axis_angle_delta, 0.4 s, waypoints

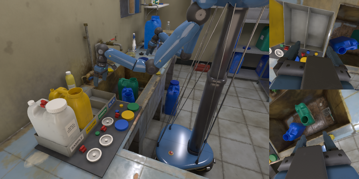R 471 -282 555, 36 1 -93, -27 -96 -11, 60. L 626 353 540, 18 7 -98, 0 -100 -7, 94. Base. Camera 66 1099 1039, 32 -78 -53, -93 -37 -1

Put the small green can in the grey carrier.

right position: 0.0 0.0 0.0
left position: -0.8 -12.0 -7.9; rotation: -0.02 -0.80 0.60 7.3
base: 0.0 0.0 0.0
